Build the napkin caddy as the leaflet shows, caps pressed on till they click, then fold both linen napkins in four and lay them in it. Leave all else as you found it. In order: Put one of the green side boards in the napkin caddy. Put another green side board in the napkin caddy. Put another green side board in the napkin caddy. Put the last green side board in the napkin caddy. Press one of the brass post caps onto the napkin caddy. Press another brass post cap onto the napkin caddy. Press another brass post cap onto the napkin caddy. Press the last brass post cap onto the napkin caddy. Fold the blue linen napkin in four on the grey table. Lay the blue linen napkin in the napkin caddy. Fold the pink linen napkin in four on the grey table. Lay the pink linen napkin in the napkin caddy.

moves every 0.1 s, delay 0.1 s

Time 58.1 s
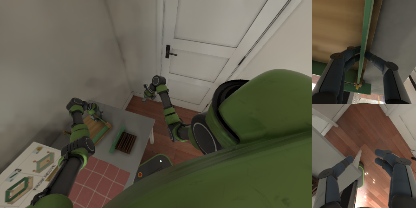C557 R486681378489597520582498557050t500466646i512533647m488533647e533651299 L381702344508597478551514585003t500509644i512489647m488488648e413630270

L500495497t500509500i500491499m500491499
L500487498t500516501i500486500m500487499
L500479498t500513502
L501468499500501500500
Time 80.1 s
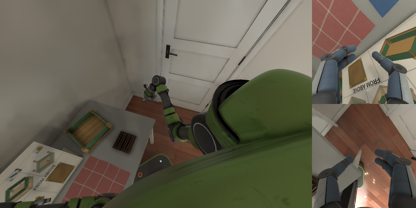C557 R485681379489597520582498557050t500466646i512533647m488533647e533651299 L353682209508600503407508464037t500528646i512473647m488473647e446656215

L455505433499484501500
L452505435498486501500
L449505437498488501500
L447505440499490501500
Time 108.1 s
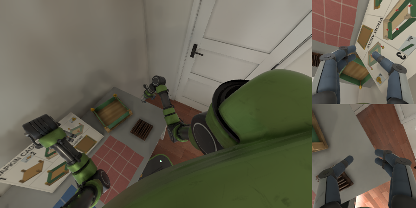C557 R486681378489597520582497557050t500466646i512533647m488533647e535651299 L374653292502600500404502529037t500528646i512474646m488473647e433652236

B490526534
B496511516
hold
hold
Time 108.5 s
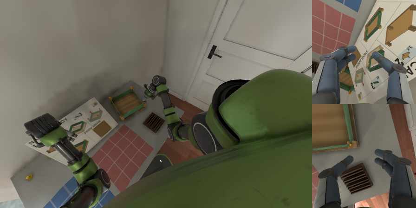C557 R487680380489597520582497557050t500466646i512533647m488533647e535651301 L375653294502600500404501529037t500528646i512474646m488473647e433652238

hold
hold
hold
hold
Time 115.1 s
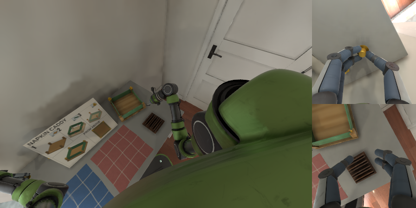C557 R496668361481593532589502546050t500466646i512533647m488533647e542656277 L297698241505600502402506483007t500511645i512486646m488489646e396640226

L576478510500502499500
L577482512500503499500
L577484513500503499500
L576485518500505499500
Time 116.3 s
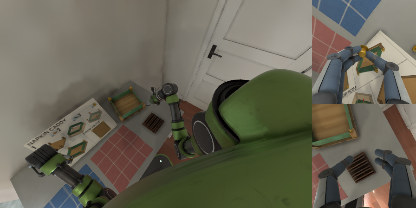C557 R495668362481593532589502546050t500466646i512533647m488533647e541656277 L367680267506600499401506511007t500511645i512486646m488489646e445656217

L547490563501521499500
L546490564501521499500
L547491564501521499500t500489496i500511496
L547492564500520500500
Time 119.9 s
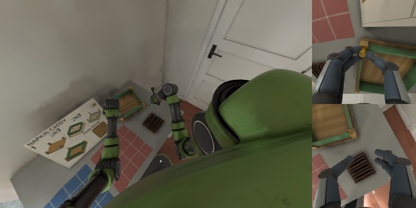C557 R496668361480592533589502546050t500466646i512533647m488533647e541656276 L426688346504600495436506577006t500511645i512486646m488489646e444649250

L500505499
Lt500490496i500511495m500508497
hold
hold
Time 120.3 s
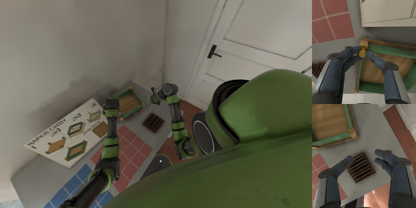C557 R495668362480592533589502546050t500466646i512533647m488533647e541656277 L426689346504600496436506577006t500511645i512486646m488489646e444649251

L500505498
hold
L500503499
L501502498
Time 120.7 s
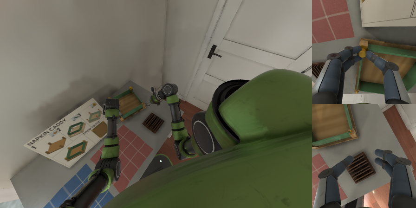C557 R495668362480592533589502546050t500466646i512533647m488533647e541656277 L426689346504600496436506577006t500511645i512486645m488489646e444649251

hold
L500501497
L499501497
hold
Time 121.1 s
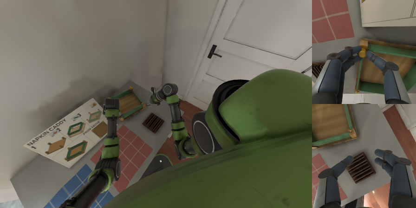C557 R496668361480592533589502546050t500466646i512533647m488533647e541656277 L426688346504600496436506577007t500511645i512486645m488489646e444649250

L500499499
L499500499
hold
L499499500
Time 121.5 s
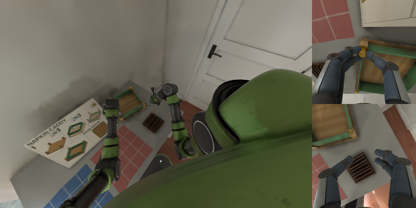C557 R496668361480592533589502546050t500466646i512533647m488533647e541656276 L426688346504600495436506577007t500511645i512486646m488489646e444649250

L500500500
L501501500
L501502499
L501503499
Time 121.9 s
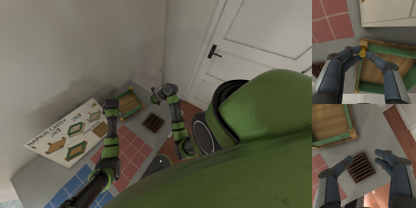C557 R496668361480592533589502546050t500466646i512533647m488533647e541656276 L426688346504600495436506577007t500511645i512486645m488489646e444649251

hold
hold
L501502499
L502500499
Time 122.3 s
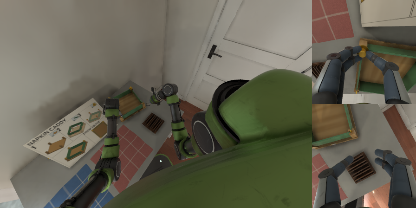C557 R496668361480592533589502546050t500466646i512533647m488533647e541656277 L426689346504600496436506577006t500511645i512486645m488489646e444649251

L503501499
L503500498
L502499497
L500499498
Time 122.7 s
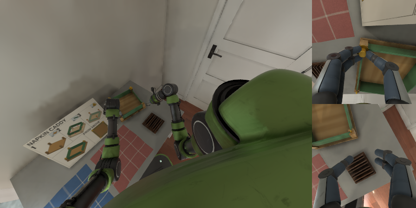C557 R496668361480592533589502546050t500466646i512533647m488533647e542656276 L427689346504600495436506577007t500511645i512486645m488489646e444649250

L499501498
L499503499
L500505498501500501500
L500507499502500501500
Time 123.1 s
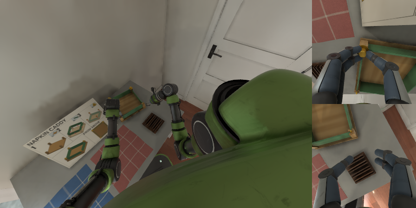C557 R496668361480592533589502546050t500466646i512533647m488533647e541656276 L426689346504600495436506577007t500512645i512486645m488490646e444649250

L500508498
L500508499502500501500
L500509499
L500510499501499501500
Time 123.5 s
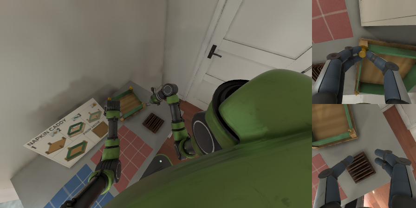C557 R495668361480592533589502546050t500466646i512533647m488533647e541656277 L426691346502600498436503577006t500511645i512486645m488489646e444650249

L500510498
L500510498500500501500t500488495i500508498m500509497
L500511498500500501500
L500513498
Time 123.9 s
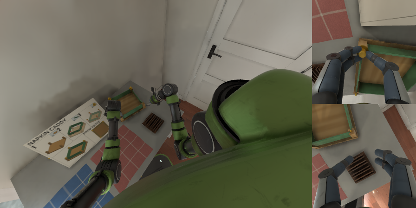C557 R495668362480592533589502546050t500466646i512533647m488533647e541656277 L426691347501600499436501577006t500511645i512486645m488489646e444650249

L500513497
L500514497
L500515497499500500500
L500516497
L500518497
L500519497498500500500
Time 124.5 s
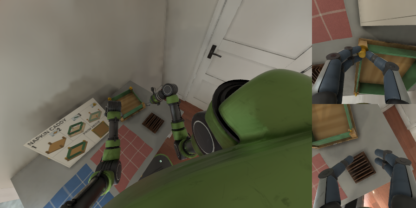C557 R495668362480592533589502546050t500466646i512533647m488533647e541656278 L426691347500600500436500577007t500511645i512485645m488489645e444650249

L499500501500500500500
L499500501
hold
hold
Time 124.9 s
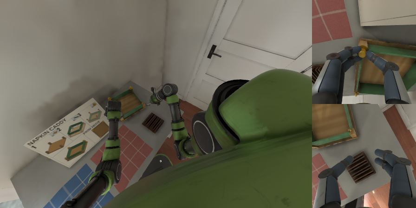C557 R495668362480592533589502546050t500466646i512533647m488533647e541656277 L426691347500600500436501577007t500511645i512485646m488489646e444650249

Lt500490496i500511497m500511496
Li500512496
hold
hold
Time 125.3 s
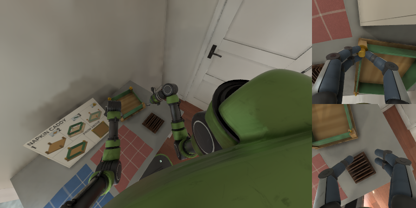C557 R495668362480592533589502546050t500466646i512533647m488533647e541656277 L426691346500600500436500577006t500510645i512484646m488489646e444650248

L500502500
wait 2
Lt500494497i500508497m500507497
L499501500t500499500i500502500m500502500
Lt500501500i500499500m500499500
L499499500t500502500i500498500m500497500
L500492499t500503500i500497500m500497500
L500482499t500507500i500495500m500494500
L499463499500499500500t500515500i500486500m500485500
L498447498500497500500i500489500m500487500
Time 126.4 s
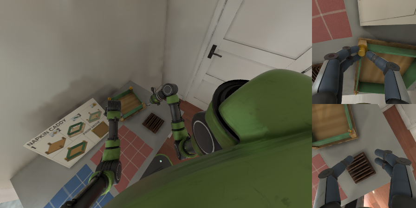C557 R496668361480592533589502546050t500466646i512533647m488533647e541656276 L426689346500600500436500577015t500514645i512480646m488485646e445650248

L496433497500492500500t500509500i500495500m500492500
L492427495500485500500i500502500
L487427491500474500500
L481433488500464500500i500502500
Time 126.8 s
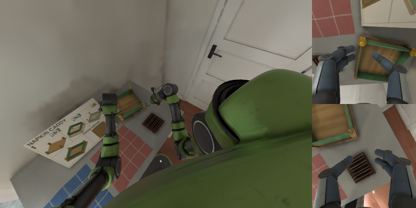C557 R496668361480592533589502546050t500466646i512533647m488533647e541656276 L425669346500600500430500572038t500527645i512471646m488473646e444648254

L476447485501455500500
L472463483504450501500
L469480480512449505500
L466493477520451509500
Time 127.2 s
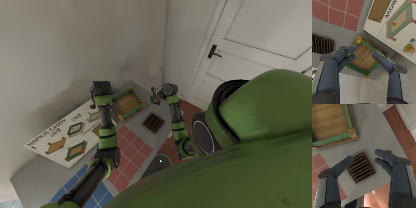C557 R496668361480592533589502546050t500466646i512533647m488533647e541656276 L418650341500600503405499532038t500528645i512473646m488473646e442643263

L464505475525452510500
L463513474529454509500
L463517474532455504500
L463518474535457499500
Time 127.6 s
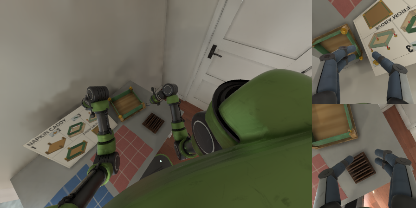C557 R496668361480592533589502546050t500466646i512533647m488533647e541656276 L406649334483595524404490474038t500528645i512473646m488473646e442647255

L465515474537460494500
L468512475539462490500
L472509476540464486500
L475506478540466482500
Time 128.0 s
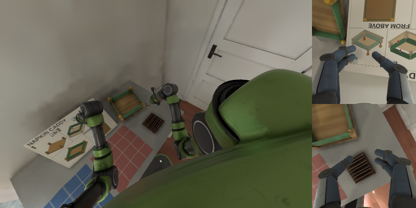C557 R496668361480592533589502546050t500466646i512533647m488533647e542656276 L393655327469580551428514432038t500528645i512473646m488473646e442653239

L478504479540467479500
L480503481538467477500
L481502482537467474500
L482501483535467471500
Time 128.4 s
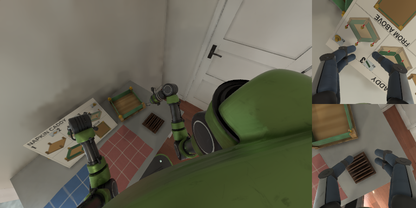C557 R496668361480592533589502546050t500466646i512533647m488533647e542656277 L385656320460560570466561428038t500528645i512473646m488473646e443655226

L484499484533467469500
L484498484530467467500
L485497484528468465500
L484496484526468462500
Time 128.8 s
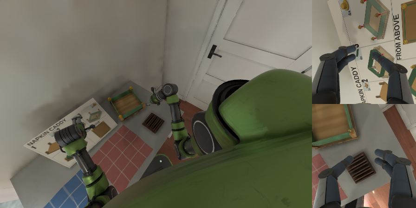C557 R496668361480592533589502546050t500466646i512533647m488533647e542656277 L379656315450546573516588455038t500528645i512473646m488473646e445656219

L484495483523468460500
L483493483521469459500
L481492481518469458500
L479490479516470456500
